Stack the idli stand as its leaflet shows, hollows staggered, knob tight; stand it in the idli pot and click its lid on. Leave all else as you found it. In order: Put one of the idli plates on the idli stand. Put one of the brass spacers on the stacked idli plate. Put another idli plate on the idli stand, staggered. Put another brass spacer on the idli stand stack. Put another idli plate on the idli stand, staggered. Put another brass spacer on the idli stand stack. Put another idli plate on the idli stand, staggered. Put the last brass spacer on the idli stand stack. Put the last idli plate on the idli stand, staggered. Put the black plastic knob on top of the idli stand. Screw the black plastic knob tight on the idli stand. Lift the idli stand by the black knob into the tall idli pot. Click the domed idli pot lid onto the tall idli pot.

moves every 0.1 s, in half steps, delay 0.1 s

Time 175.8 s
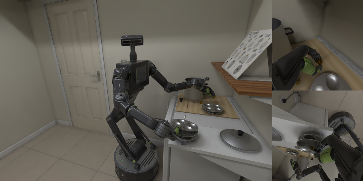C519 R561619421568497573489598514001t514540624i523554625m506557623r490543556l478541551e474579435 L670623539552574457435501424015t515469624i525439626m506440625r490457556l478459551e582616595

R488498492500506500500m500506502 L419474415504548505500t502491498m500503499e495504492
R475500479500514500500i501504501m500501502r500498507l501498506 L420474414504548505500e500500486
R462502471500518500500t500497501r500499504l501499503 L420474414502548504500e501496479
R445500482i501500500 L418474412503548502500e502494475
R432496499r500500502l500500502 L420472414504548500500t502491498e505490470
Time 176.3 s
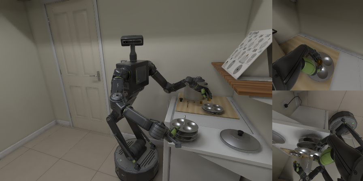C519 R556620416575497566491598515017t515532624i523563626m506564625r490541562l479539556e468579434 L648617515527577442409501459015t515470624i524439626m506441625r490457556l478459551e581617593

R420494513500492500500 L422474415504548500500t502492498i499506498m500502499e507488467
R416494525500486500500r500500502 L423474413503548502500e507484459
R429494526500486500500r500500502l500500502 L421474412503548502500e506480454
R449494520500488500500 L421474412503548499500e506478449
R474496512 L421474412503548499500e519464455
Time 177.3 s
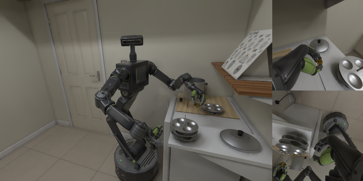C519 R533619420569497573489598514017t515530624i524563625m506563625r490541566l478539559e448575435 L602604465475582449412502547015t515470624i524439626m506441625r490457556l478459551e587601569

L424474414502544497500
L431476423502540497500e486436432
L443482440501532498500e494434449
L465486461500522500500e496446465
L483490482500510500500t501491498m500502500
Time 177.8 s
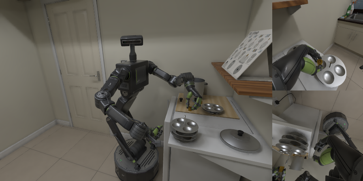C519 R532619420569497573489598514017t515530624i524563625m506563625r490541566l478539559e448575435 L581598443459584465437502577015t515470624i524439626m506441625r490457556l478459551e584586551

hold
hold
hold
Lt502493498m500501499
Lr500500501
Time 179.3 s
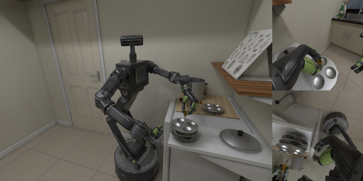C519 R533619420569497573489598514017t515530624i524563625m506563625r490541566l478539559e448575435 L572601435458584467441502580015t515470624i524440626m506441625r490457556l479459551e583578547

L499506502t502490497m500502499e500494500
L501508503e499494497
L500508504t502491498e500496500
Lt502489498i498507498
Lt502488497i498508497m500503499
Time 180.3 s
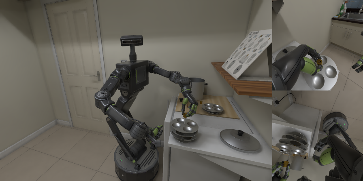C519 R533619420569497573489598514017t515530624i524563625m506563625r490541566l478539559e448575435 L572605435458584467441502580015t515470624i524440626m506441625r490457556l479459551e584577548

L500550504e502494501
L498548503t501491498i498506498e498498496
L498536503t501492498m500501500e496500495
L498520503e496498495
Le496498495
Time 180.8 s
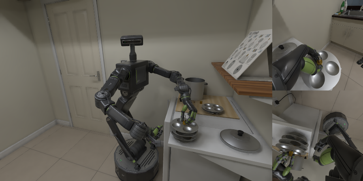C519 R533619420569497573489598514017t515530624i524563625m506563625r490541566l478539559e448575435 L572616435458584467441502580015t515470624i524440626m506440625r490457556l479459551e585576548

L500498504r500500501
Li499506498l500500501
Lt502493498r500501501
R503480507497502501500 Lt501496499i500503499m500501500
R507450511495508504500 Lt499500500i499500500m500500501r500500499l500500499
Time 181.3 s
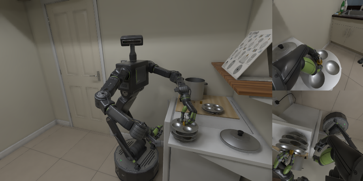C519 R533619420569497573489598514017t515530624i524563625m506563625r490541566l478539559e448575435 L572618435458584466440502580015t515470624i524439626m506440626r490457557l478459552e585576548

R510422521492516509500 Lt500502500i500498500m500497500
R517402530487522513500 Lt500504500i500496500m500495500
R523416538484532518500 Lt500510500i500488500m500487499r500501502l500500501
R529452547479542525500 Li500488500m500488500r500500504l500501503
R532490551479546529500 L510492511t500505500i500492500r500501504
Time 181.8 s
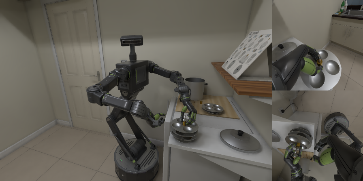C519 R537601425580511559482598507017t515530624i524563625m506563625r490541566l478539559e437565437 L572618435458584467441502580026t515475625i524434626m506435626r490458557l478459551e585576548

R533518552482548529500 L528480523m500497500r500503504l501502505
R530538545485542524500 L545472538499496497500r500503504l500500503
R522546533491530518500 L547472549500490493500l500500503
R510538521495518511500 L545480557502480482500r500500502l500500502
R501518510 L540490563507468471500r500499503l501501503
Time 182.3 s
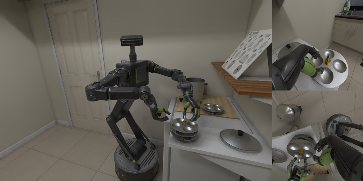C519 R546607435591536522462593504017t515530624i524563625m506563625r490541566l478539559e437564437 L581614442462585465438504578039t515480624i524426626m506426626r490461563l478460557e591574555

L532500558505466470500
R497498501 L524516548503474476500e509500515
L516520531504484486500e502502504
L508510514504492493500e498502496
Le498500496
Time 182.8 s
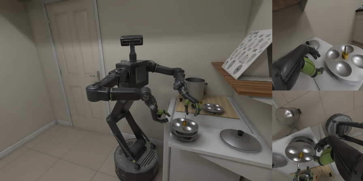C519 R546610436591538519461592504017t515530624i524563625m506563625r490541566l478539559e437565436 L589615455489592463423516562039t515480625i524426626m506426626r490460566l479461560e596572563

Re504490498 L499498502500500500500
hold
hold
hold
hold
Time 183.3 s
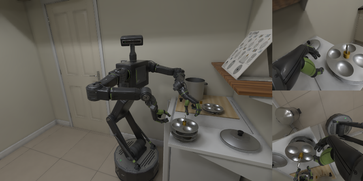C519 R546610436591538519461592504017t515530624i524563625m506563625r490541566l478539559e438563436 L590616455491593464422516561039t515480625i524426626m506426626r490460566l479461560e596572563

hold
R501498503
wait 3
B500501504
B501503515
B502506530
B502510545
R504498505 B503512557
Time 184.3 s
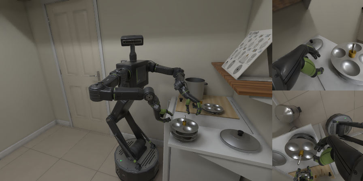C519 R552610439590538523461592503017t515530624i524563625m506563625r490541566l478539559e445564435 L595616460493593464420516557039t515480625i524426626m506426626r490460566l479461560e597572568

B503514566
B503515569
L496496502 B503515568
B503513563
B502511555
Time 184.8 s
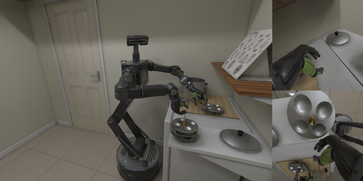C519 R586610464581538544461592493017t515530624i524563625m506563625r490541566l478539559e481564434 L622616495501593463408516536039t515480625i524426626m506426626r490460566l479461560e598572600

B502509543
B502506528
B501503513
hold
hold
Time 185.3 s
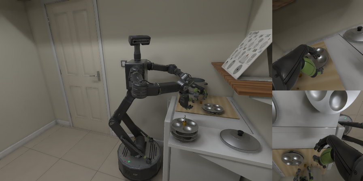C519 R601610482574538555462592488017t515530624i524563625m506563625r490541566l478539559e502564437 L633616518507593463404516523039t515480625i524426626m506426626r490460566l479461560e594572618

hold
hold
hold
hold
hold
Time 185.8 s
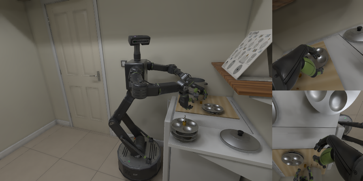C519 R601610481575538555462592488017t515530624i524563625m506563625r490541566l478539559e502564437 L633616517507593463404516523039t515480625i524426626m506426626r490460566l479461560e594572618

hold
L498468503
L500436504500498500500
L503406507
L501390506500498500500e505440496
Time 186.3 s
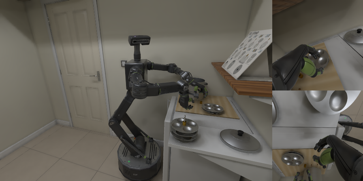C519 R601610482575538555462592488017t515530624i524563625m506563625r490541566l478539559e502564437 L633610517507593463404516523039t515480625i524426626m506426626r490460566l479461560e595569618

L501380506500496500500e503430495
L503376507e499428494
L510378518500498500500
R500498507499502502500 L515390533500492500500
R515500521497512508500 L524412548500472500500
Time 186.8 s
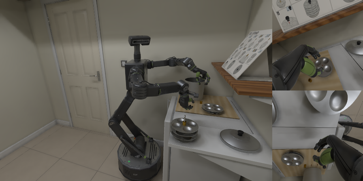C519 R601610482574538555462592488017t515530624i524563625m506563625r490541566l478539559e502564437 L634579519507593463403516521039t515480625i524426626m506426626r490460566l479461560e595552618

R533510542495522516500 L532446561500450500500
R550520563491534525500 L539470572499440497500e495468497
R562526577488542530500 L544488580501440498500e496476502
R570526587487548532500 L548494585501440498500e497486501
R572528591487552535500 L547498587500438500500e498494492
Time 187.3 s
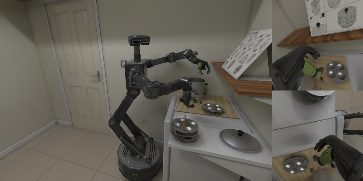C519 R612615493577554534445583494017t515530624i524563625m506563625r490541566l478539559e525567442 L644565536522593470404516479039t515480625i524426626m506426626r490460566l479461560e594542620

R572526591488552537500 L541504581499438497500e498498489
R572526591487550535500 L538516574501442498500
R568524583488546530500 L539536572501448498500
R558520572490540527500 L538554571501454498500
R543514556494530520500 L531552560501462498500
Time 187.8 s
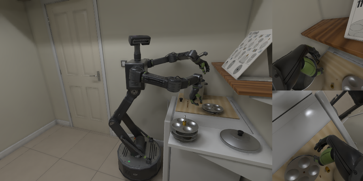C519 R632624515561579494423561518017t515530624i524563625m506563625r490541566l478539559e562568473 L657570558534593485429515432039t515480625i524426626m506426626r490460566l479461560e594543618

R527510539496520514500 L521540542501472498500
R513504517497510505500 L506520520500484500500
hold
R497496498501500498500
hold
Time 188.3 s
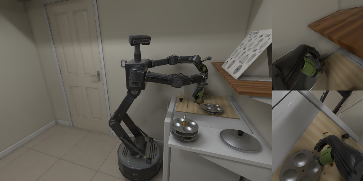C519 R638627524549585481420553529017t515530624i524563625m506563625r490541566l478539559e571569492 L663579568537593493446515417039t515480625i524426626m506426626r490460566l479461560e595548617

hold
hold
R504522505501498503500
R513542506501498506500 L497498501
R517538504502498504500
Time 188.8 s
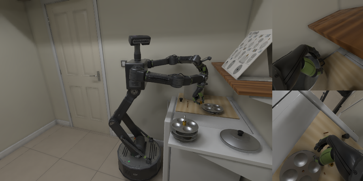C519 R639629524549585482420552529017t515530624i524563625m506563625r490541566l478539559e571569494 L663579568537593494446516418039t515480625i524426626m506426626r490460566l479461560e595548617

R516522501
R511508498500500500500
R506500494
R505496496
R504496498
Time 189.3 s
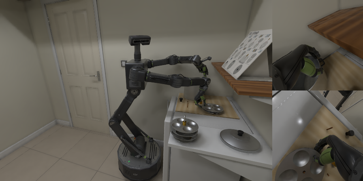C519 R643635524547587483418550529017t515530624i524563625m506563625r490541566l478539559e573572503 L663579568536593493446516418039t515480625i524426626m506426626r490460566l479461560e595548617

R501496498499500494500
R501496498496500488500
R498496499493500481500
R494494498490500475500
R495494497489500469500i499497500
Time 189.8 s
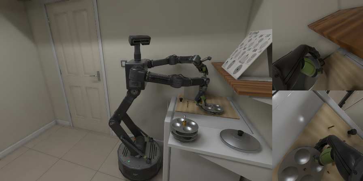C519 R645635523552583481421555528018t515530624i524565626m506563625r490541566l478539559e572572499 L663579568537593493446516418039t515480625i524426626m506426626r490460566l479461560e595548617

R497492498487500468500
R499492497489500469500i499495499m500499500
R502494497491500473500i499492498
R504496498495500482500i499490498
Ri499490497m500498499
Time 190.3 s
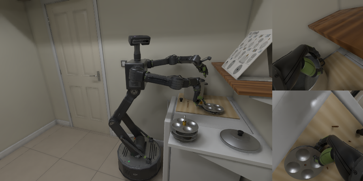C519 R644633523573563474441578521020t515530624i524568627m506564626r490541566l478539559e569571487 L663579568537593493446516418039t515480625i524426626m506426626r490460566l479461560e595548617

Ri498489497
R501494498499500497500i498490497
Ri499498500m501500500
R497498501i500501500m500501500
R497498501501500503500i501502501
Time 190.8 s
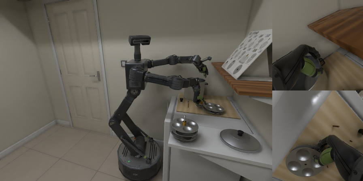C519 R645632523575560473444580520014t515530624i523558624m506562625r490541566l478539559e568571486 L663579568536593493446516418039t515480625i524426626m506426626r490460566l479461560e595548617

R496500502504500509500i501503500
R496500502507500519500i501502501
R496500502511500531500i500502500
R497500501513500539500
R499498502513500539500i500501500
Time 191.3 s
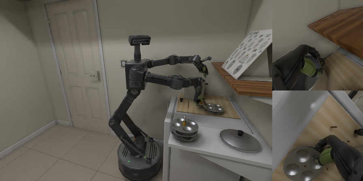C519 R645633523569568475436573523017t515531624i524562625m506563625r490541566l478539559e570571490 L663579568537593493446516418039t515480625i524426626m506426626r490460566l479461560e595548617

R495498504512500534500
R488498504507500519500
R482494505
R479484503
R476472504499500497500
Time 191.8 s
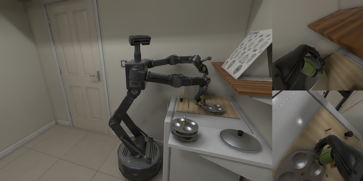C519 R643634524547587483418550529017t515531624i524563625m506563625r490541566l478539559e573571501 L663579568536593493446516418039t515480625i524426626m506426626r490460566l479461560e595548617

R482464503499500494500
R489464502499500494500
R493476503
R496490502
hold
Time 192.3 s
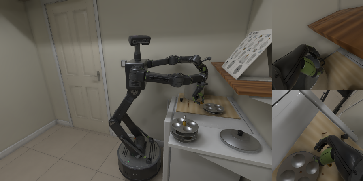C519 R639627525550585483420553528017t515531624i524563625m506563625r490541566l478539559e571568494 L663579568537593493446516418039t515480625i524426626m506426626r490460566l479461560e595548617

hold
R504514498499500502500
R510530495501500503500
R512536496501498503500
R512530496501498503500
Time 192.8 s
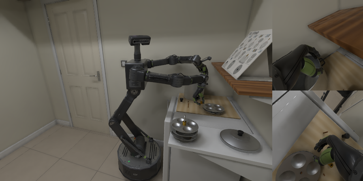C519 R640629525549585482419552528017t515531624i524563625m506563625r490541566l478539559e572570497 L663579568537593493446516418039t515480625i524426626m506426626r490460566l479461560e595548617

R513520494
R513510494
R509502496500500500500
R507498497
R504496498
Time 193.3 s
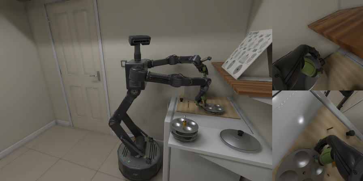C519 R645635523547587483418550528017t515531624i524563625m506563625r490541566l478539559e573572506 L663579568537593493446516418039t515480625i524426626m506426626r490460566l479461560e595548617

R502496497
R502496497499500494500m500499500
R502496497496500488500m500498500
R500496496491500480500
R499496494489500472500i500498500m500495499
